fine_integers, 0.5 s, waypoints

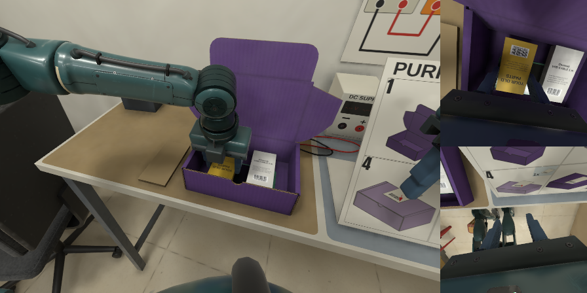R 295 -245 161, 0 0 -100, 0 -100 0, 50. L 430 40 29, 22 -4 -98, -18 -98 1, 57. Base. Head 7 41. Camera 113 10 365, 75 9 -66, 12 -99 0
29460,-24542,16061,31400,-28,58,5024,42986,3975,2929,30856,-2719,3457,5685,0,0,0,1188,7200

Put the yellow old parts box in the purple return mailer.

29443,-24566,16047,31404,-4,43,5024,42987,3964,2933,30851,-2749,3443,6860,-24,-7,0,1181,7191
